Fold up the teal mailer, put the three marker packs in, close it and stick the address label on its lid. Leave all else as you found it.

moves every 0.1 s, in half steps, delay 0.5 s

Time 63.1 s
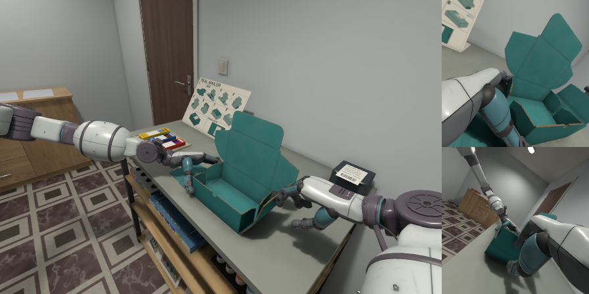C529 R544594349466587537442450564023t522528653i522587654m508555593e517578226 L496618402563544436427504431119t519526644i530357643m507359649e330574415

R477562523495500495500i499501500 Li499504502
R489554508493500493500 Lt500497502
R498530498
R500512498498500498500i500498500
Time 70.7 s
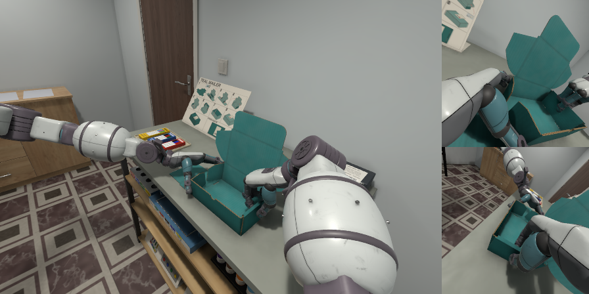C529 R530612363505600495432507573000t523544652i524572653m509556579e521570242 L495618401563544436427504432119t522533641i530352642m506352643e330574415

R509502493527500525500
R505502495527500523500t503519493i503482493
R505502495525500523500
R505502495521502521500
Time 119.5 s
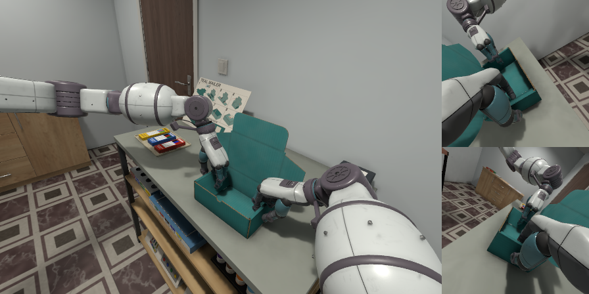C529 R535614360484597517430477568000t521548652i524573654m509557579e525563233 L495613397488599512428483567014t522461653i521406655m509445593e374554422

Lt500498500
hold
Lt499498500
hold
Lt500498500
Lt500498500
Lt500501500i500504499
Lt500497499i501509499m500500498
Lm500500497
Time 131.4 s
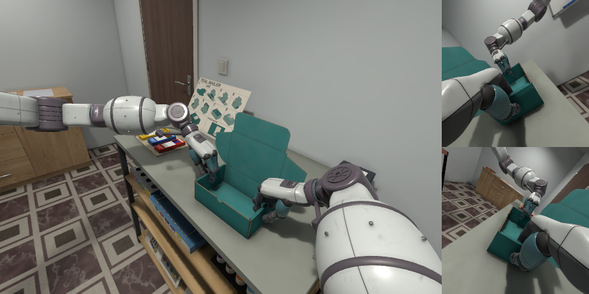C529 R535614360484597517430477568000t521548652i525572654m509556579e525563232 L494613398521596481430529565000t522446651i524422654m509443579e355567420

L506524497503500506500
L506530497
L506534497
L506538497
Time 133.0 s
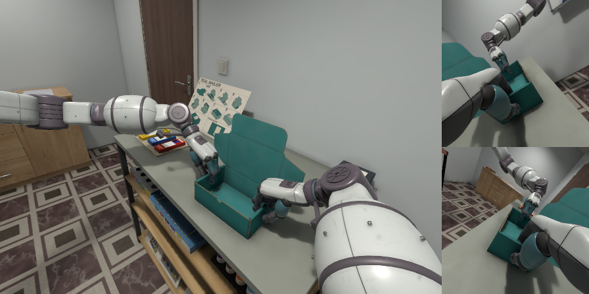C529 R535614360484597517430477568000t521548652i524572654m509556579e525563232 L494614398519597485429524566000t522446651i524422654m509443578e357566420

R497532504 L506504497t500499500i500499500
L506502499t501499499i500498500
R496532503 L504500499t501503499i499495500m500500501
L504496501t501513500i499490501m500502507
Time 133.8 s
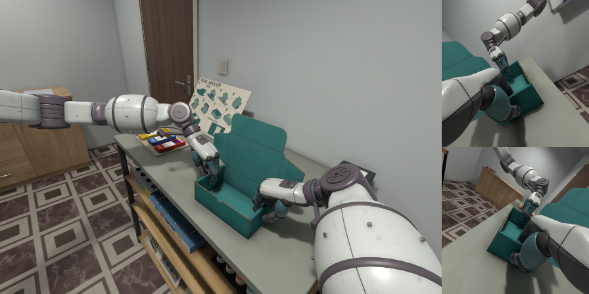C529 R535614360485597518430477568000t521547652i525572654m509556578e525564232 L494614397517597485428523566001t522452652i524419654m509443578e358565420

L474412532474492469500t499509501i499489500e431510499
L471424540462490459500t500509500i500490500e421542484
L474442548452484460500i500494500m500500501e430558475
L487450552447480469500i500498500
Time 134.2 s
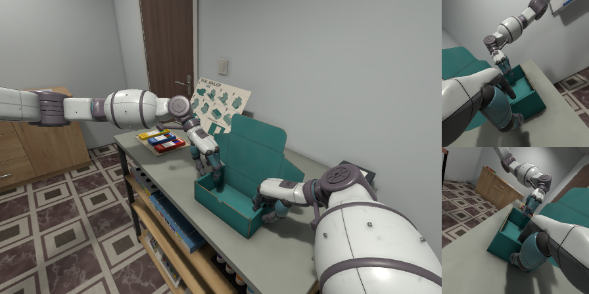C529 R535614360485597518430477568000t521547652i525572654m509556578e525564232 L494603398519597483429525565034t522478652i522402654m509444588e356562422

L505454566441476482500i500501500
L522460576438476490500i500503500
L533466582437474494500i500503500e521538479
L537474580437474494500i500503500e527548472
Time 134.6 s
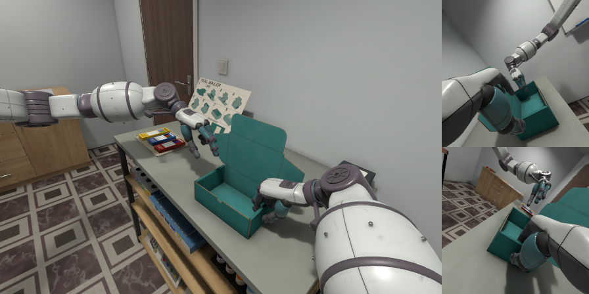C529 R535614360485597518430477568000t521547652i525572654m509556578e525563232 L489585404543583465434556551050t522488653i521390654m509446592e342567420

L531486563439474494500i500502500e524570456
L529500536447476495500i500502500e523584443
L544504494471484494500
L561504458497492492500
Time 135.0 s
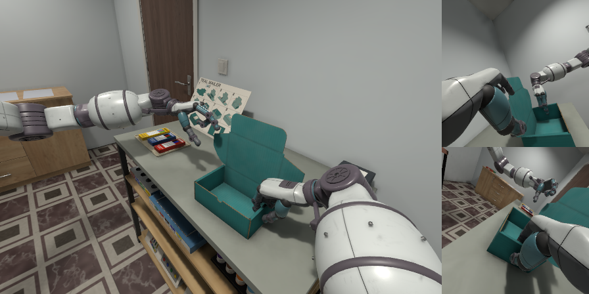C529 R535614360485597518430477568000t521547652i525572654m509556578e525563232 L492574417558559443435575511050t522489653i521392654m509446593e342576416

L569506440509498493500
L565508445511500494500e546516482
L558506454511500494500e541510487
L549504461509498495500e533508490
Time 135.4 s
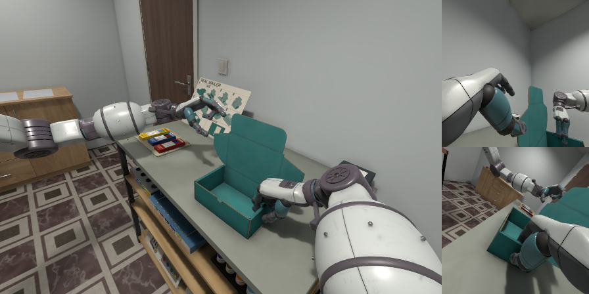C529 R535614360485597518430477568000t521547652i525572654m509556578e525563232 L499570423568536436438575476049t522489653i521394654m509446593e347589407

L529506478
L513504494502500500500
hold
L503504504500500500500
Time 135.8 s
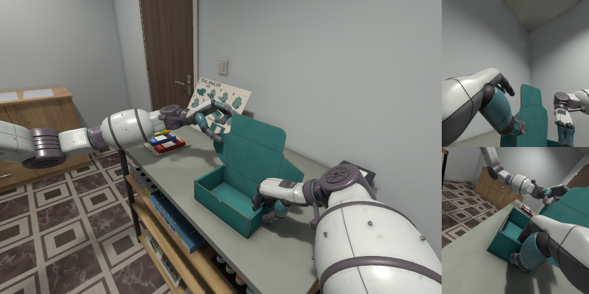C529 R535614360485597518430477568000t521547652i525572654m509556578e525563232 L511570412570537439442579482049t522489653i521394654m509446593e357592403

L502506502t500498500i500502500
L504504499509500495500t500494500i500506500
L502502498519500489500t500491500i500509500
L499502494528500486500t500489500i500510500
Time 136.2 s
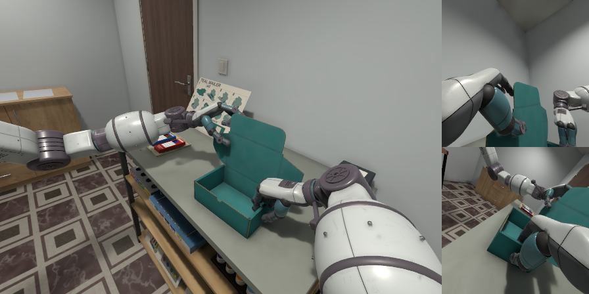C529 R535614360485597518430477568000t521547652i525572654m509556578e525563232 L515570408571538441443581484049t522490653i521394654m509446593e359593403

L497502490536500483500t500489500i501511500
L496502488540500481500t499490500i501511500e504512487
L496504488542500478500t499491500i502511500e504512487
L496506486543500478500t498490500i501504500e504512487
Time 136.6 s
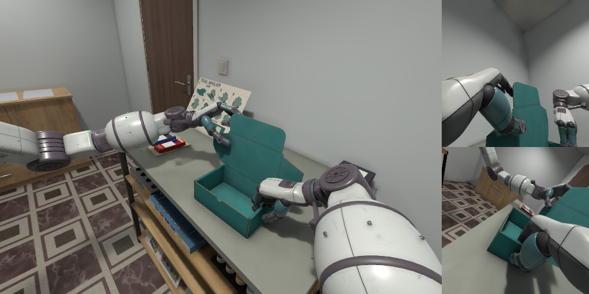C529 R535614361485597518430477568000t521547652i525572654m509556578e525563232 L515570408573539443447584489041t522484653i521400654m509446593e360594401

L496510486543502478500t496490499i500505500e502514486
L496514486543502478500t494494499e502514486
L496516488543500478500t494493499i501505500e502516486
L497518490545500478500t494498499i501503499e500514486
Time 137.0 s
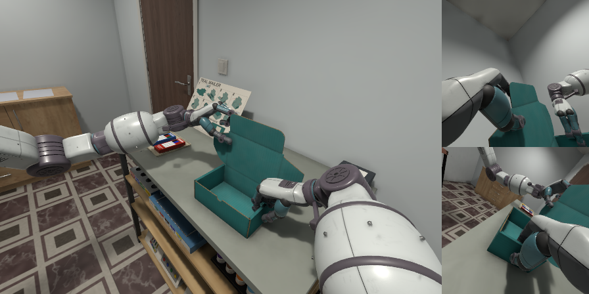C529 R535614360485597518430476568000t521547652i525572654m509556578e525563232 L513570406578542455459590512028t525477654i522411655m509446593e360596399

L497522490545500478500t493494499i501508499m500500498e500514486
L499522492545500478500t493491498i502513498m500501496e502512488
L501524494545500478500t492490498i502514498e502510488
L501524496545502478500m500500496e501508490
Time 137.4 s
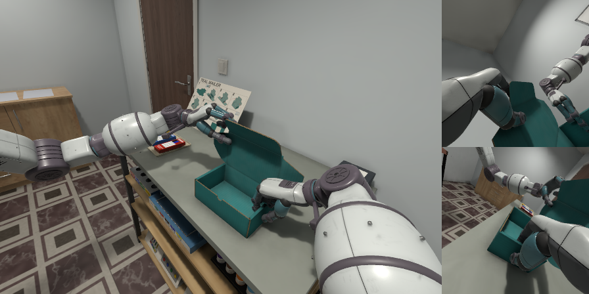C529 R535614361484597518430476568000t521547652i525572654m509556578e525563232 L511571403585541467473588539021t529470654i522412655m509446593e360599396

L500526498546502480500m500500496
L502528500544500480500m500500496
L504528501544500480500m500500496
L504526503536500483500
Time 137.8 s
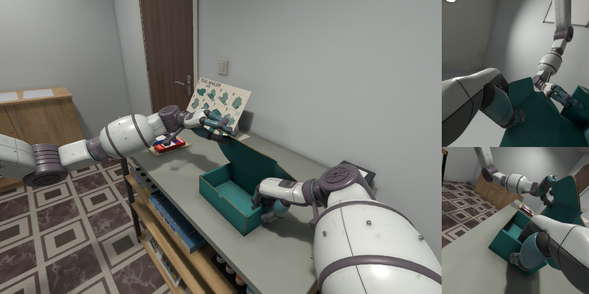C529 R534614361484597518430476568000t522548652i524573655m509556577e525563232 L510573401591535479486576564012t529463652i523416655m509447589e359602393

L507522505529500488500t494503500i501509498m500500496
L507518505i501508498
L507514505508500499500t494508502i501504499m500499497
Lt495509502i501503499m500498500
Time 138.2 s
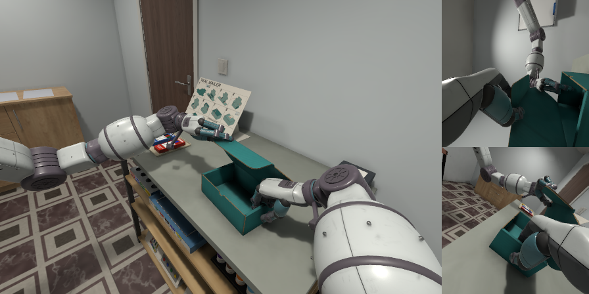C529 R534614361484597518431476568000t523548652i524573655m509556577e525563232 L508575401596524487497555583005t528457651i523416655m509446584e359604391

Lm500499502
Lm500500503
Lm500500503
L509512505501504504500t497506501i500503499
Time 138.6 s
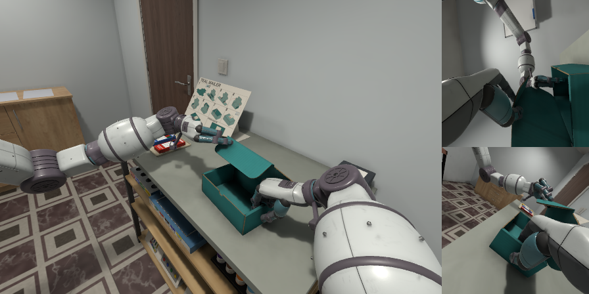C529 R534614361484597518431476568000t523548652i524573655m509556577e525563232 L508576401598519490500544590005t526457650i523416655m509446580e360605390

L515514506499512504500t497514502i500495500m500500505
L519514510495522505500t497523502i499486500m500501506e541474521
L521512509493530507500t498524501i499484500m500500507
L519506510487526512500t499520500i500487500m500500505
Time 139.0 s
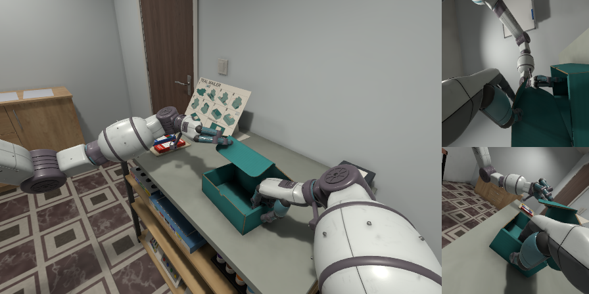C529 R534614361484597518431476568000t523548652i524573655m509556577e525563232 L508577401598519490500544590010t525460651i523415654m509445583e360605390

L517498506478516519500t499515500i501493500
L513494504473506524500t499511500i501497500
L508492503475502522500
L517496510478500519500
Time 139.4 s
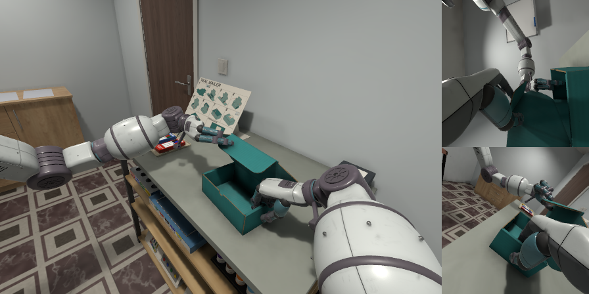C529 R534614361484597518431476568000t523548652i524573655m509556577e525563232 L510578401595521476512547588034t522478653i521401654m509446590e367601393

L538496527477500521500t500495500i501503500e532474514
L556494541471500526500t501487500i501509500m500500498e551462517
L559492547462498531500t500483500i501513500m500500496e556458515
L549492538460498532500i501512500e546466510
